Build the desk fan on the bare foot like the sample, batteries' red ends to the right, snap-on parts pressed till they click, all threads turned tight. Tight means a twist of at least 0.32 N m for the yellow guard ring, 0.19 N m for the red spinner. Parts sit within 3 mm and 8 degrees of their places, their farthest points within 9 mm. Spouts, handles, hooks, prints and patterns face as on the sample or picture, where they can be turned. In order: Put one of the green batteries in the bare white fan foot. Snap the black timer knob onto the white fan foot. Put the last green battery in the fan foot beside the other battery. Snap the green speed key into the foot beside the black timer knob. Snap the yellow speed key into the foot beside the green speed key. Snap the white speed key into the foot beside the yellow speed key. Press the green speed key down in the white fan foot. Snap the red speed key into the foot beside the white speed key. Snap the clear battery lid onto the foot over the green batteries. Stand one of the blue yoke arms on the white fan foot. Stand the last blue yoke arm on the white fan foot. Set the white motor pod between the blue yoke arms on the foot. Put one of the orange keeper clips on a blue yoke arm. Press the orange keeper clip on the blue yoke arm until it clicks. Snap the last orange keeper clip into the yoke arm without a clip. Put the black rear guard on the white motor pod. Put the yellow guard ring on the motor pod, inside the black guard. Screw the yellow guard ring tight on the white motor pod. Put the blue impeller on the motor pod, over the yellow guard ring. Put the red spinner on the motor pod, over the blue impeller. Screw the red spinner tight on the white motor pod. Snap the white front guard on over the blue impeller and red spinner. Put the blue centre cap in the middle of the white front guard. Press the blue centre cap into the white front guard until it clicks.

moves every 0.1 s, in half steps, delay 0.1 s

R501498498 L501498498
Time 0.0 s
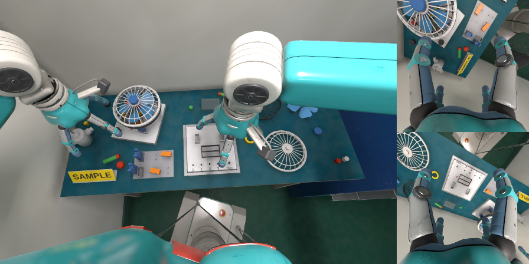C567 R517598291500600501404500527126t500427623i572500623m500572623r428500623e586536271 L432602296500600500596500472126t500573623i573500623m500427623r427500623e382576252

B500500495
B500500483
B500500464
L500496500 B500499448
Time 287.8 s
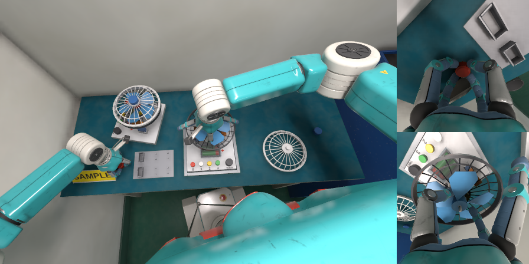C567 R505635313500599517488484598042t500471623i594500611m500526623r407500611e576578320 L423669286500600500600500506024t500519623i519500623m500481623r482500623e396589224

Rr498500498 Lt500471479i462500468m500538468r537500467
Lt500474482i465500472m500535472r534500472
Rr499500499 Lt500475483i466500474m500534474r533500474
Li467500474
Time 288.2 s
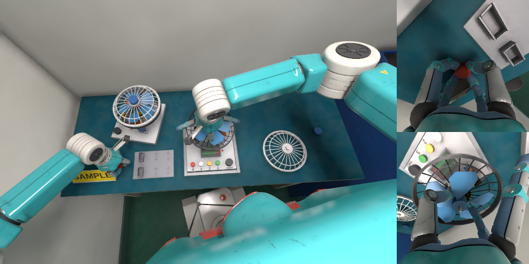C567 R505635313500599517488484598040t500473623i596500608m500527624r404500609e576578320 L423669286500600500600500506018t500516622i516500621m500484621r485500621e396589224

Lt500476484i467500475r532500475
Lm500533475
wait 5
R500490500
R500480500
R501466498
R501460498
R501464498
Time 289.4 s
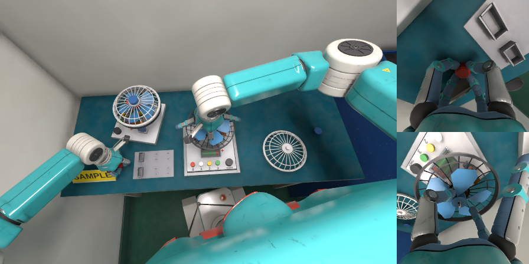C567 R505632313500599517488484598040t500473623i596500608m500527624r404500609e576576320 L423669286500600500600500506018t500516622i516500621m500484621r485500621e396589224

R501474498
R501486498 Lr532500476
hold
hold
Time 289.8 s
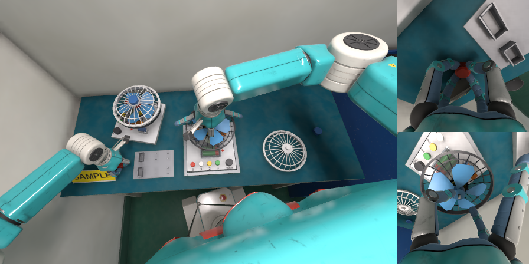C567 R505626313500599517488484598040t500473623i596500608m500527624r404500609e576574321 L423669286500600500600500506018t500516622i516500621m500484621r485500621e396589224

hold
Rt500493503i497500503m500507502r503500503
Rt500479505i489500508m500521504r510500508
Rt500466502i482500512m500536501r518500512
Rt500464497i480500511m500538497r520500511
Rt500475495i486500507r514500507
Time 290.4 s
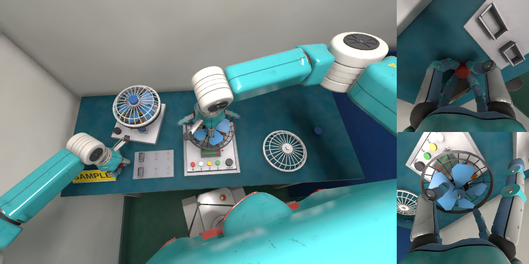C567 R505626313500599517488484598080t500453628i587500616m500546627r413500616e576574321 L423669286500600500600500506018t500516622i516500621m500484621r485500621e396589224

Rm500514497
Rt500495499
hold
hold
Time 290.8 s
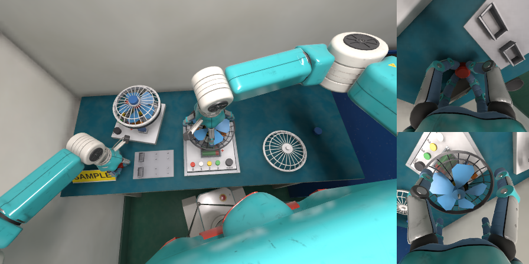C567 R505626313500599517488484598126t500428623i573500623m500572623r426500622e575574321 L423669286500600500600500506018t500516622i516500621m500484621r485500621e396589224

R501494498t500505500i495500501m500496500r506500501 L501484498
R501490498t500513500i487500501m500488500r513500501 L501470498
R500482496i488500500r512500500 L504448500
R503476495t500509499i490500499m500490499r510500499 L513432502500502500500
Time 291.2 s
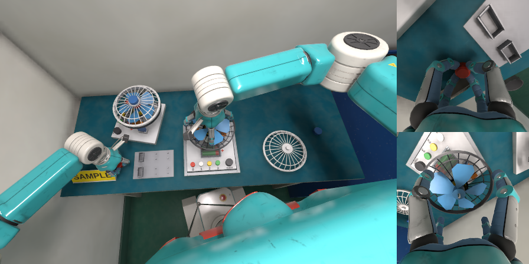C567 R505626313500599517488484598126t500430624i570500623m500570624r430500623e575574321 L423667286500600500600500506018t500516622i516500621m500484621r485500621e396588223

R507474495t500506499i490500499m500490499r510500499 L539430511500508500500
R516476495t500505500i489500500m500489500r511500500 L570434522500512500500
R529484492500502500500t500505500i488500500m500488500r512500500 L593440529500518500500e518498561
R538492492t500506500i488500500m500488500r512500500 L605444531500522500500e529500575
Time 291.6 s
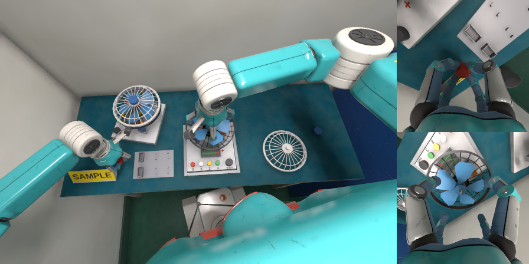C567 R507621312500599517488483598097t500444623i553500623m500554623r447500623e577572322 L431653288500600500600500501018t500516622i516500621m500484621r485500621e395584227

R546502490498504499500t500508500i488500500m500488500r512500500 L608448530500522500500
R552510491497506501500t500508500i488500500m500488500r512500500e547506508 L609450533500520500500
R558516491496506500500t500509500i488500500m500488500r512500500 L609450533498516499500r531500477
R562520493496506500500t500508500i488500500m500488500r512500500 L611450534498510499500
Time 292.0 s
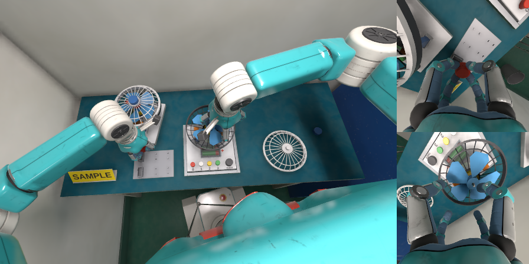C567 R516622310500599516491484598074t500452623i539500623m500540623r461500623e585572324 L454641295500600501599500485018t500516622i516500621m500484621r485500621e403584244

R560522492496508500500t500512500i488500500m500488500r512500500 L611450534500504500500
R558522491495510502500t500512500i488500500m500487500r512500500 L610450531
R561524491495510502500t500512500i488500500m500488500r512500500 L610450531
R561524491496510500500t500512500i494500500m500494500r506500500 L609450533
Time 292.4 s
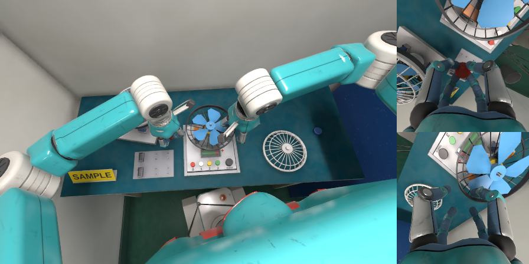C567 R529627309501599512496488599047t500465623i525500623m500526624r475500623e598576324 L478631303500600500598500480018t500516622i516500621m500484621r485500621e418584262

R560522492496510500500t500512500i495500500m500495500r505500500 L605456531e587474562
R559522494495512502500t500505500i497500499m500497499r503500499 L597466529
R560522492495512502500t500508496i484500493m500484493r515500493 L580488523
R560524492496510500500t500504500i499500500m500499500r501500500 L557510516
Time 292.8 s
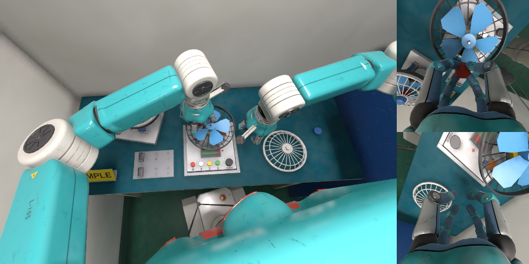C567 R540632308501600509503491600027t500478623i519500623m500519624r482500623e612579322 L497623309500600500598500480018t500516622i516500621m500484621r485500621e437579276

R558522491496510500500t500507498i493500497m500492497r508500497 L528522507
R558522491496510500500t500513494i485500491m500485491r515500491 L506524501
R558522491496508500500t500500501i501500500m500501500r499500500
R560524492496508500500i509500504m500509504r491500504 L501504498
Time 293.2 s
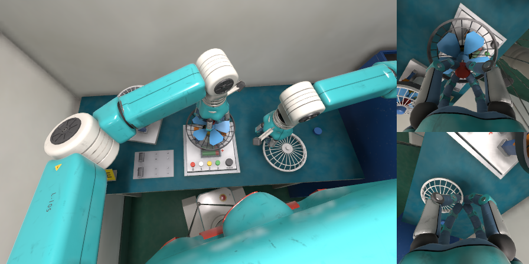C567 R555638306501600505512495599006t500488620i508500619m500507619r493500619e625581317 L508626312500600500598500480018t500516622i516500621m500484621r485500621e445581278

R560524492496508500500r490500505
R558524491496506500500
R556522492497504501500e550486472
R553522493
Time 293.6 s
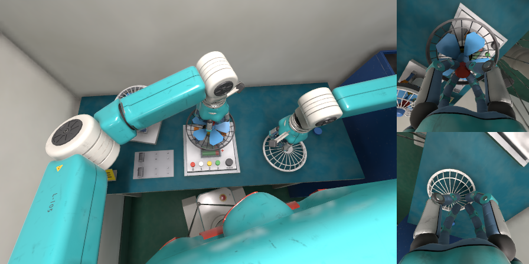C567 R568643304501600501517499598018t500484623i515500622m500515623r484500623e639580311 L508627312500600500598500480018t500516622i516500621m500484621r485500621e445581277

R546520494500502500500
R537518494
R527516496
R520516497
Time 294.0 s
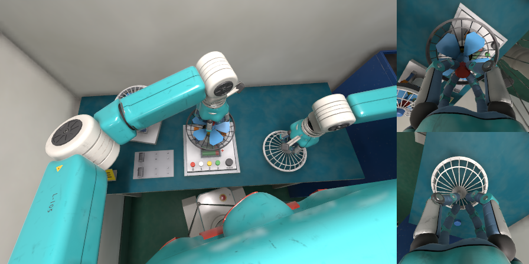C567 R577648303500600501519499598019t500484623i516500623m500516623r484500623e647578305 L508627312500600500598500480018t500516622i516500621m500484621r485500621e444581277

R511512496
R504506500
R500502500
hold
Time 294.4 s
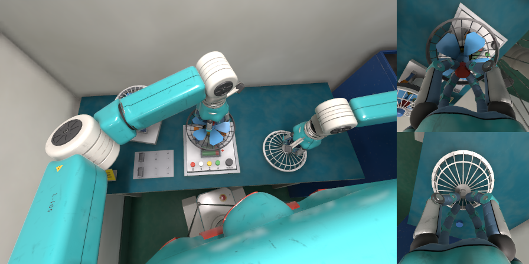C567 R580651303500600501519499598019t500484623i516500623m500516623r484500623e650578303 L508627312500600500598500480018t500516622i516500621m500484621r485500621e444581277

hold
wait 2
L498498499500496500500
L498500499500490500500
L500502500501484498500
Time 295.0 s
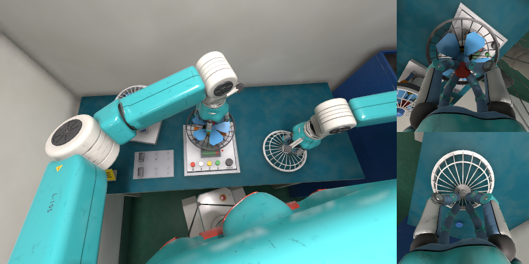C567 R580652303501600501519499598019t500484623i516500623m500516623r484500623e649578304 L508627312500600500598500482018t500516622i516500621m500484621r485500621e444582277

L501502498501478498500
L501500498501476498500
L501500498500476500500
L501500498500478500500
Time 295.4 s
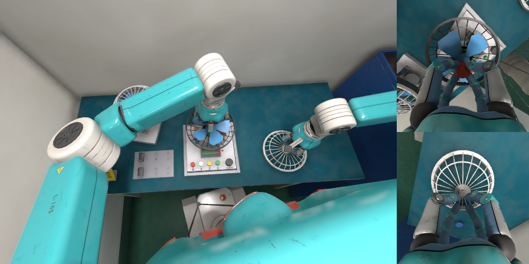C567 R580652303501600501519499598019t500484623i516500623m500516623r484500623e649578304 L507628312501600501600499496018t500516622i516500621m500484621r485500621e444583277

L501500498501482498500
L501500498501488498500
L498502499500492500500
L500506500
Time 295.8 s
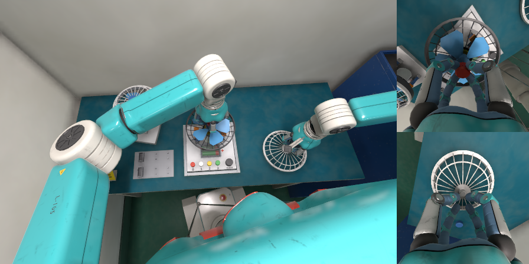C567 R580652303501600501519499598019t500484623i516500623m500516623r484500623e649578304 L507629312502600501600498510018t500516622i516500621m500484621r485500621e444585276

L501508498i467500474r531500478
L501508498
L501508498
L499508497
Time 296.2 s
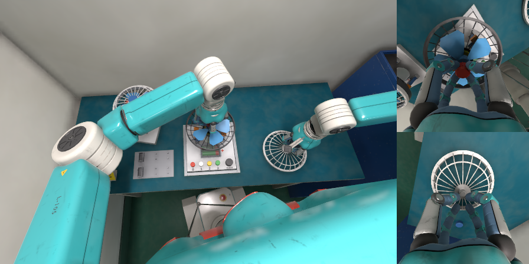C567 R580652303501600501519499598019t500484623i516500623m500516623r484500623e649578304 L507630312501600501599499511018t500516622i516500621m500484621r485500621e445586276

L499510497
L498508499
L500506500
L501498498
